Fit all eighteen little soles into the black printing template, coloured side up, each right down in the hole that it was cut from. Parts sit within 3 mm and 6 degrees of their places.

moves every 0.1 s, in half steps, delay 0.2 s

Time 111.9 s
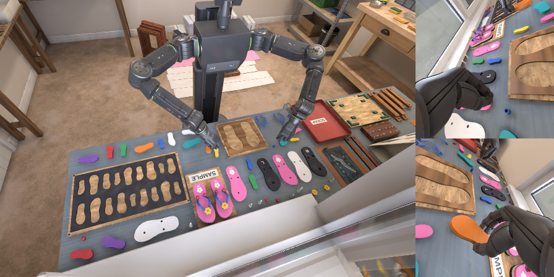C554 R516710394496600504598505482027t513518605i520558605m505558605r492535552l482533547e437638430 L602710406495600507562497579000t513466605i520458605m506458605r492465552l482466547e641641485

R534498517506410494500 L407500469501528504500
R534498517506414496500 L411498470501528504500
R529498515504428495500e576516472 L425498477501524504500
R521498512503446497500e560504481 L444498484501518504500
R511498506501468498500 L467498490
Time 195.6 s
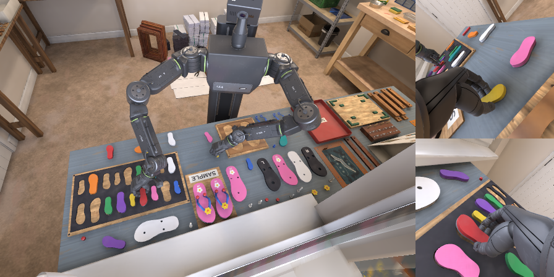C554 R436727335503599489406500466022t513521604i520555606m505555605r492534552l482533547e435646411 L524731395500600500599500510016t512476605i520447605m505446605r491466555l482467549e608644387

R499502510506500502500 L501470503
R500502506511500504500 L501446503
R502502501513500505500 L501424503e498422499
R505502498513500505500t500501500i500499500m500499500 L501406503502496501500e499408504
R505500498509500503500t500499500i500501500m500501500 L497402503506490502500e502408507
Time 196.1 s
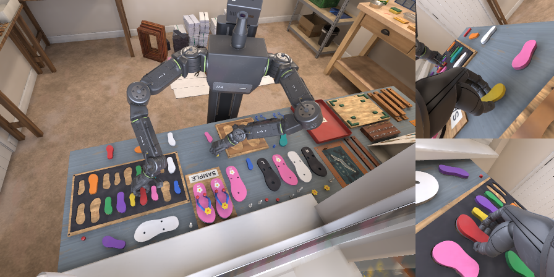C554 R436728336502600493406500466022t513521604i520555606m506555605r492534552l482533547e436646410 L524726395500600500599500510016t513475605i520447605m505446605r491466553l482467548e608637387

Rt500499500i500502500m500502500 L492422506513478505500e510446508
R502496501t500498500i500503500m500503500 L488452509518470504500
R502480501t500497500i500503500m500503500 L488478509520470505500
R504456499500498500500 L493492508516478504500
R517420493500490500500t500493500i500509500m500508500r500500501l500500501e487458508 L496498505510486501500
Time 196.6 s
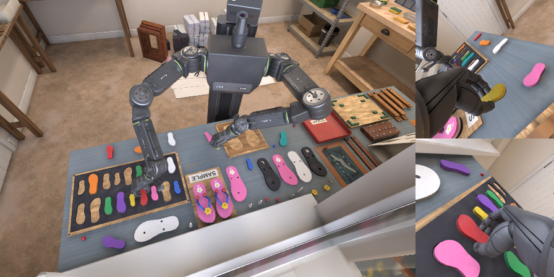C554 R436728336500600498406500466026t513519604i520557606m506558605r492534552l482533547e438646408 L523710396498600507597501522016t513475605i520447605m505446605r491466553l482467548e610627388

R535394485500480500500i500509500m500508500r500500502e490442503
R568404469500460500500r500499502l500499502 L501500503500498500500
R597430454499442502500r500500502l500500501
R620464445501430503500r500500502l500500501
R626482439501426503500l500500501
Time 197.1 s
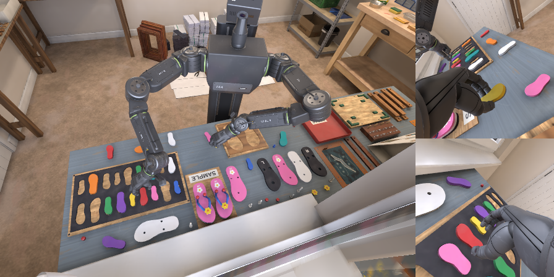C554 R443712332501600498412500453042t513512604i520567606m506566605r492534554l482533548e437637409 L522710397496599512595500530016t513475605i520447605m505446605r491466553l482467548e610629388

R628494440500424500500e550504461
R628498440500424500500e557506461
R628498440500424500500e563508461
R625498443500426500500e564514463
R604498452498438499500e558514468
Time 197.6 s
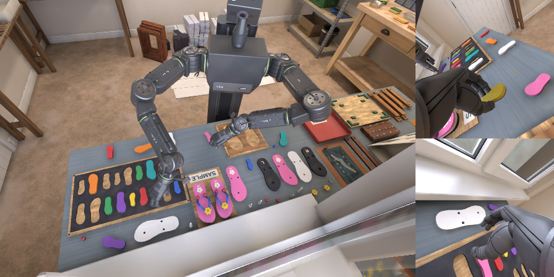C554 R468710320500600500448500415043t513511604i520567606m506567605r492534555l482533550e447637401 L522710397496599512595500530016t513475605i520447605m505446605r491466553l482467548e610629388

R579498464498454499500
R545498480498474499500
hold
hold
hold
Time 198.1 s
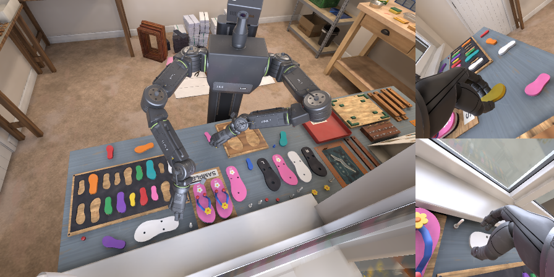C554 R485709311499600500481500402043t513511604i520567606m506567605r492534555l482533550e455639397 L522710397496599512595500530016t513475605i520447605m505446605r491466553l482467548e610629388

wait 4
R499500504
hold
hold
R501498503
hold
hold
B501497500
B505490500
B510479500
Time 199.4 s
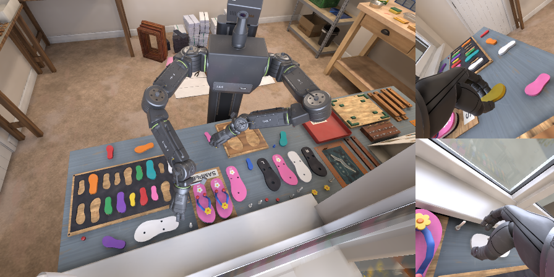C554 R486710311500600500482500402043t513511604i520567606m506567605r492534555l482533550e455639397 L522710397496599512595500530016t513475605i520447605m505446605r491466553l482467548e610629387

B515468500
B519458500
B523450500
B526444499
B528440499
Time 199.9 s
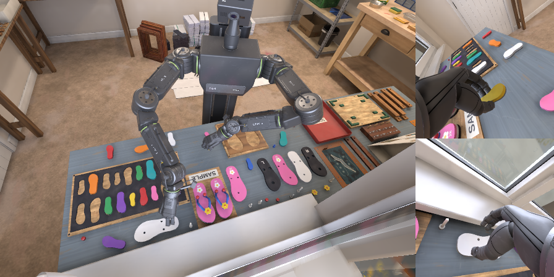C554 R471710305500600500482500402043t513511604i520567606m506567605r492534555l482533550e437639389 L507710391496599512595500530016t513475605i520447605m505446605r491466553l482467548e592629380

R499498502 B529438500
B528439500
B527442500
B524447499
B521454500
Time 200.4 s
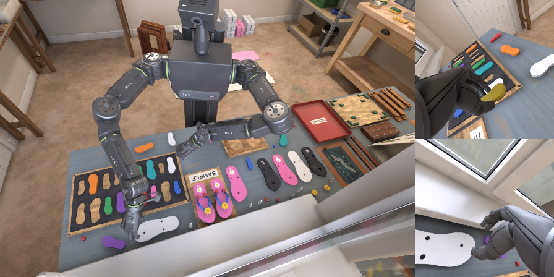C554 R438710291500600500482500402043t513511604i520567606m506567605r492534555l482533550e405639376 L474710377496599512595500530016t513475605i520447605m505446605r491466553l482467548e560629367

B517463500
B513473500
B507484500
hold
hold
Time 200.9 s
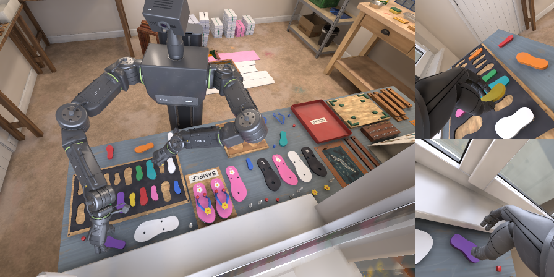C554 R417710283500600500482500402043t513511604i520567606m506567605r492534555l482533550e386639369 L454710369496599512595500530016t513475605i520447605m505446605r491466553l482467548e542629359

hold
hold
hold
hold
hold
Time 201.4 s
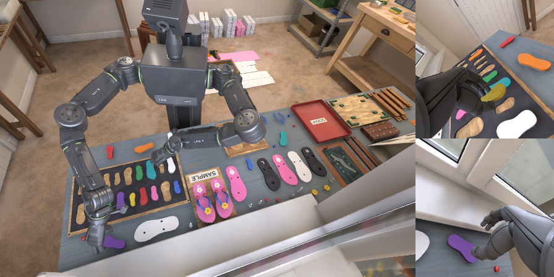C554 R417709283500600500482499402043t513511604i520567606m506567605r492534555l482533550e387639369 L454710369496599512595500530016t513475605i520447605m505446605r491466553l482467548e542629360

hold
hold
hold
R500526506 L499524502500498500500
R501554509 L497552503500496500500
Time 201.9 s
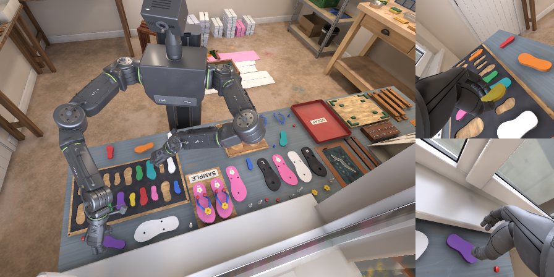C554 R417709283500600500482499402043t513511604i520567606m506567605r492534555l482533550e386639369 L454710369496599512595500530016t513475605i520447605m505446605r491466553l482467548e542629359

R500586511 L497582503500494500500
R500600511 L497596503500494500500
R499590508 L499580504
R500566506500500500500t500503500i500497500m500497500 L501552504
R501540504t500505500i500495500m500495500e520524497 L502524501500500500500
